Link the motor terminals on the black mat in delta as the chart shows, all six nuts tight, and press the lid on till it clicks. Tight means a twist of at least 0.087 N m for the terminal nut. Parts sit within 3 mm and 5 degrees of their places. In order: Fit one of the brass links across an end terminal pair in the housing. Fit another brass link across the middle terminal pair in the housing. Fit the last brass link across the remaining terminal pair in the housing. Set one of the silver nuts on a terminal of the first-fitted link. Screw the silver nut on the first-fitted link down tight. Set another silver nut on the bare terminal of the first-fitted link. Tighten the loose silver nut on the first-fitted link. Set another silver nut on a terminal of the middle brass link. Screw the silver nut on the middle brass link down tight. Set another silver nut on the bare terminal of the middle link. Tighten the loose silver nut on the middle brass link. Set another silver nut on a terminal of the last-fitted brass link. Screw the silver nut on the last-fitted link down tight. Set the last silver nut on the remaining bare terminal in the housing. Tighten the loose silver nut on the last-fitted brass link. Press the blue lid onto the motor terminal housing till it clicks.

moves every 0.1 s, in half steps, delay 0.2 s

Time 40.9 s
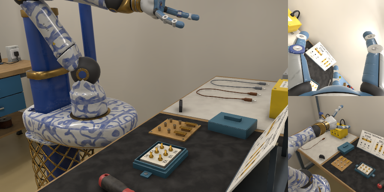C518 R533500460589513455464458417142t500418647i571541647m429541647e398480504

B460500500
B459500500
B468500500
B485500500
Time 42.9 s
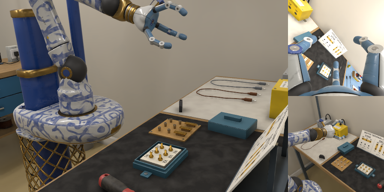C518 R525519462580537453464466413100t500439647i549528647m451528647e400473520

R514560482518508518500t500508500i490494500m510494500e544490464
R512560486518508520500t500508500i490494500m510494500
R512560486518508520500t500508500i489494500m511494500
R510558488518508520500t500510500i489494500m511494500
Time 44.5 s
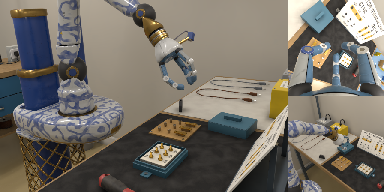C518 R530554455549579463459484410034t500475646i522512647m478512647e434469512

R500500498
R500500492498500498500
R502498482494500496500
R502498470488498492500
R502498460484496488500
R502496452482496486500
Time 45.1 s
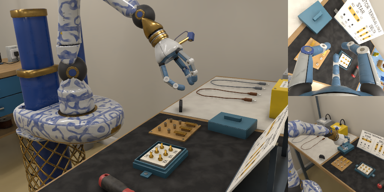C518 R531554451551576460459481411034t500475646i522512647m478512647e435469512

R501492446478494484500
R499488442474492480500
R495480444470488478500
R491474448468486476500e522502510
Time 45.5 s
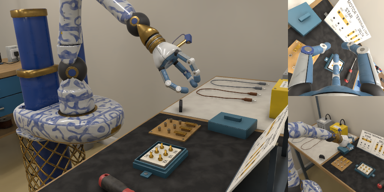C518 R531552440562563452460473412034t500475646i522512647m478512647e437469512

R486466456466484474500e524504514
R488454474466480472500e526504516
R498436492472476466500e532506518
R524422520486468458500e550510525
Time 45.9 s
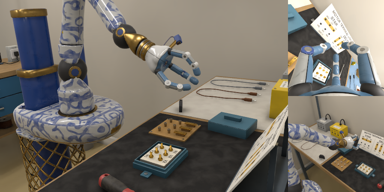C518 R529544432577538449464460416034t500475646i522512647m478512647e441470514

R549422553506456456500e568518529
R563442581528446466500e584526529
R559476595544442486500e592534527
R551518595552446513500e600544525
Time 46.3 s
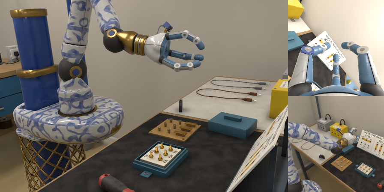C518 R538529441596515475480471407034t500475646i522512647m478512647e453473519

R539558578554460539500e610556529
R527588554547476560500e612570531
R514604532539492574500e608582531
R498608518531506582500e598588531
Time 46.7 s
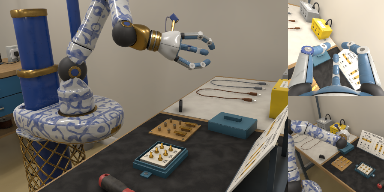C518 R546539459591539511509506401034t500475646i522512647m478512647e474484526

R484602510523518582500e586590529
R472592504517526580500e572590525
R464582498511532576500e562590521
R462568494503534568500e552586517
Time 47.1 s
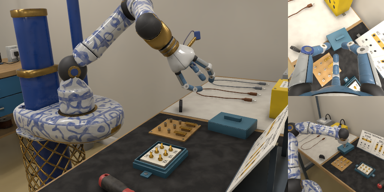C518 R542562462557581515489526404034t500475646i522512647m478512647e492502532

R462556492497534562500e542576512
R464542492495532552500e532566508
R470530492494528542500e524556506
R476522494492522534500e516544506
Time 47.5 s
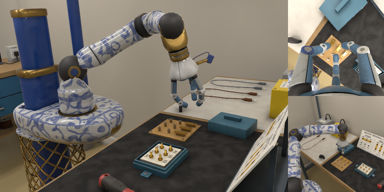C518 R533574460518598506457514411034t500475646i522512647m478512647e501518535

R482516496492516524500e512534504
R488508498496510514500
hold
hold
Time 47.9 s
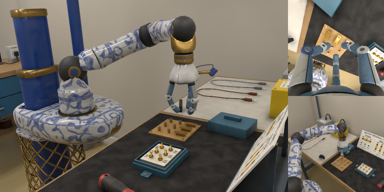C518 R528578459501600500445500417034t500475646i522512647m478512647e504526536

hold
R500506492
R500514486
R500526488
R500534496
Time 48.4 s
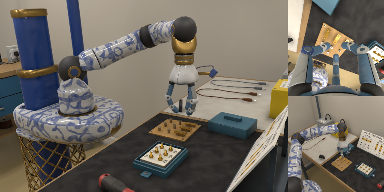C518 R528579458500600500444500417034t500475646i522512647m478512647e504526534

R500540500
R500542500e506524506
R500540500e506526506
R502538500
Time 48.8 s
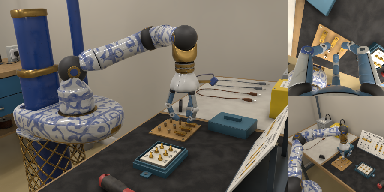C518 R528586457500600500444500417034t500475646i522512647m478512647e505530535

R500530500
R500520500
R500510500
hold
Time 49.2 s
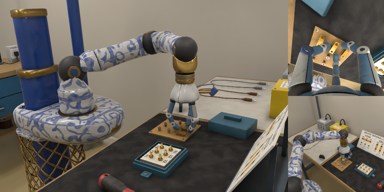C518 R528594457500600500444500417034t500475646i522512647m478512647e506533535

hold
Rt500504500i496498500m504498500
hold
Rt500504500i496498500m504498500
Rt500504500i496498500m504498500
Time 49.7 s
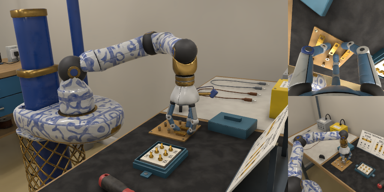C518 R528594457500600500444500417029t500478646i520511647m480511646e506533535

Rt500504500i496498500m504498500
Rt500504500i496498500m504498500
Rt500499500i496498500m504498500
Rt500499500i496497500m499500500
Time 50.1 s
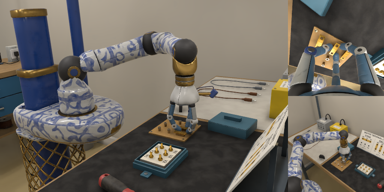C518 R528594457500600500444500417021t500482647i516510647m484509647e506533535

Ri495497500m499500500
Ri495497500
Rt500503499i498498499m503498499
Rt500506498i496497497m507496497
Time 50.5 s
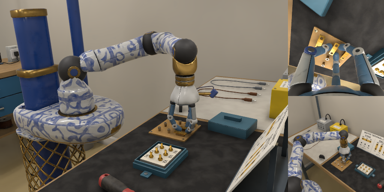C518 R528594457500600500444500417019t500480647i513508647m484509647e506533535

hold
Ri497497498m504497498
Rm501498499
Ri499496499m500498500
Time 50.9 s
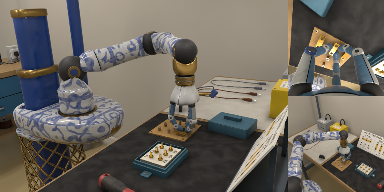C518 R529594457500600500444500417014t500482646i510507646m489508645e506533535

hold
R498500500
R498494500
R498484498i499495498m500497499
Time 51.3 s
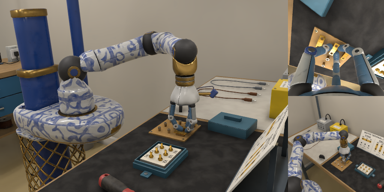C518 R529594457500600500444501417014t500482646i510507646m488508646e506533535

R498474498
R492462486
R484452468e500482472
R473456446e504486452
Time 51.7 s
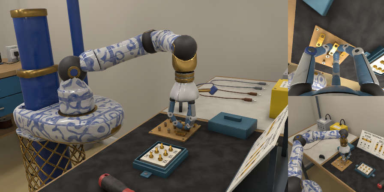C518 R528589456500600500444500417014t500481647i511506645m488508645e506530534

R463472428i499496499m499497500
R455484416
R453494410e503494420
R455498412e501502420
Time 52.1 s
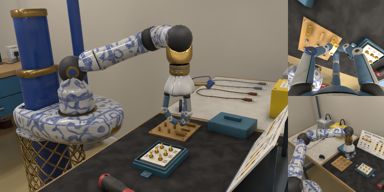C518 R521583442500600500444500417015t500481647i511506645m487507645e506527521

R455500412e495500420
R461502424e493502430
R471504444498500500500
R482508466
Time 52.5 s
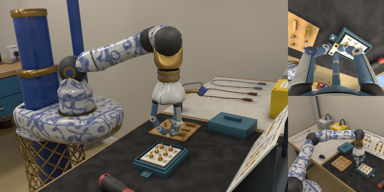C518 R512582426500600501444501417015t500481647i511507645m487507646e506527508

R492510484
R498508496
R500504500
hold
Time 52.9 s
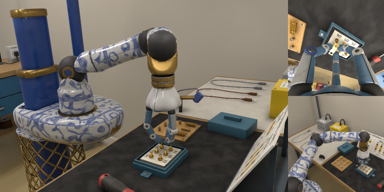C518 R509584419500600500444500417015t500481647i511506645m487507646e505527500

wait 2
R500502500500502500500
R502504498
R502508498500502500500
R500510498
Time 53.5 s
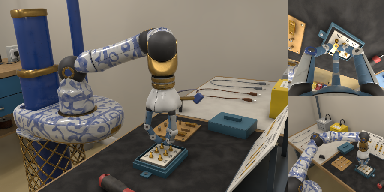C518 R509585419500600500444500417015t500481647i511506645m487507646e505528500

R500512500
R500512500
R500514502
R500512502
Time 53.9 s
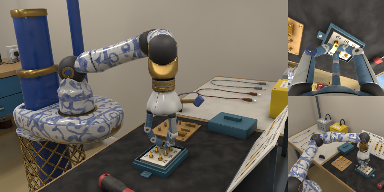C518 R510587419500600500443500418015t500481647i511506645m487507646e506529500

R500508500
R500504500
R500502500
hold
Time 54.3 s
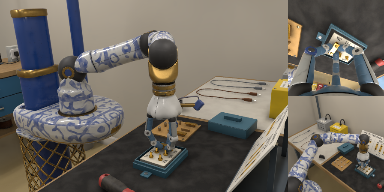C518 R510589419500600500443500418015t500481647i511507645m487507646e506530500

hold
Rt500503499i500498500m500498500
Rt500501500i499500500m501500500
Rt500499500i501500500m499500500
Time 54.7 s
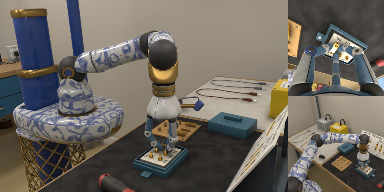C518 R510590419500600500443500418015t500481647i511507646m487507646e506530500

Rt500498500i502500500m498501500
Rt500497500i503501500m497501500
Rt500497500i503501500m497501500
Rt500496500i504502500m496502500
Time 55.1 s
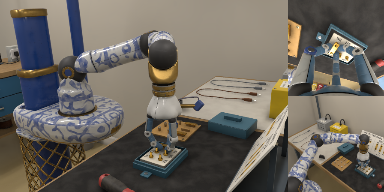C518 R510589419500600500443500418017t500480647i511508646m487508646e506530500

Rt500496500
Ri501501500m498501500
Rt500499500i503501500
Rt500502500m499501501
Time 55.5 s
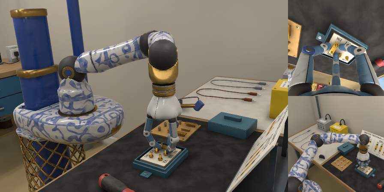C518 R510590419500600500443500418026t500475647i516510646m483510646e506530500

Ri503501501m498501501
Ri502501501
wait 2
R500496500t500499500i503501500m497502500
R500488500m496502500
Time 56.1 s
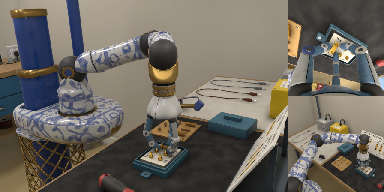C518 R510590419500600500443500418028t500476647i519511647m481511646e506530501

R500476500i502501500m498502500
R502468504m500501500e498492502
R508472518
R520482538
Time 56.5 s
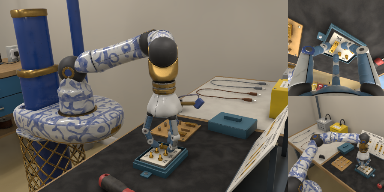C518 R510586419500600500443500418033t500476647i521512647m478513647e505528501

R533492562m500499500
R543498580e507502576
R549500591e505506584
R549500595e501504584
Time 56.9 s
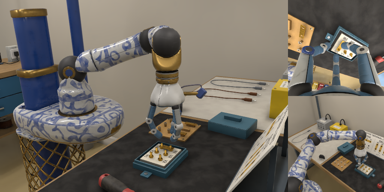C518 R515583429500600500443500418033t500475647i521512647m479513646e506527512

R549500595e495502584
R549500595e493506578
R547500588502498500500e489506570
R543504582e489508562
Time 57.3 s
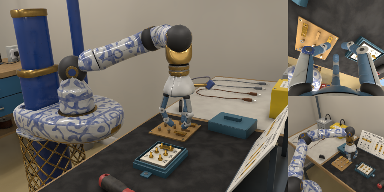C518 R525583448500600499443500418033t500475647i521512647m479512646e506528530

R533512562
R522520540
R510522518
R504518506
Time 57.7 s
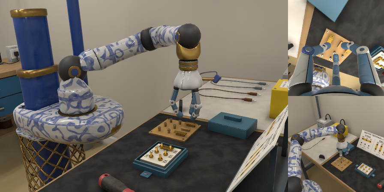C518 R533585464500600500444500417033t500475647i521512647m479512646e504530540

hold
hold
hold
R498504500
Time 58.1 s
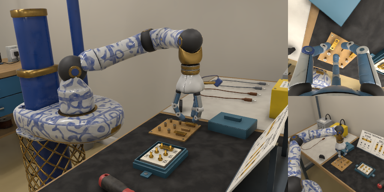C518 R534588465500600500444500417033t500475647i521512647m479512646e504531541

R498508500
R498514500
R498520500
R500522500
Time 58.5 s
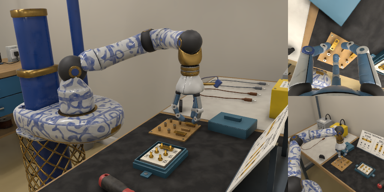C518 R534589465500600500444500417033t500475647i521512647m479512646e504531541

R500522500e504518502
R500516500
R500512500
hold
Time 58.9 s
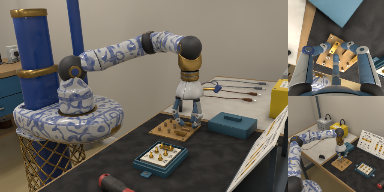C518 R534594465500600500444500417033t500475647i521512647m479512646e505534541

hold
hold
Rt500505500i496498500m504498500
hold
Rt500506500i496497500m504498500
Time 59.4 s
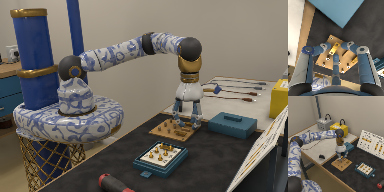C518 R534594465500600500444500417032t500476647i521512647m479512646e505534541

Rt500506500i496497500m504498500
Rt500506500i496497500m504498500
Rt500504500i495498500m504498500
Rt500500499i500500499m505497500
